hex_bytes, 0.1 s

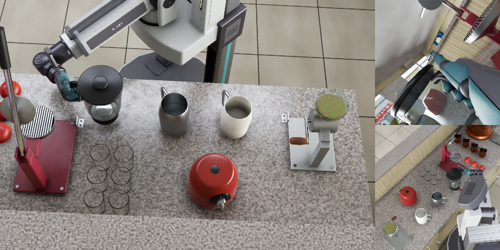R -292 1456 917, 97 -20 -14, -16 -9 -98, 0, tips 65 95 80, 21 34 69, 5 27 58, -11 25 52, -27 33 64. Camera 2501, 3 88 47, 100 -3 0

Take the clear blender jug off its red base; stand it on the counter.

7CE7F77FA800800800FFF800800800800800800800800800800800800800800800
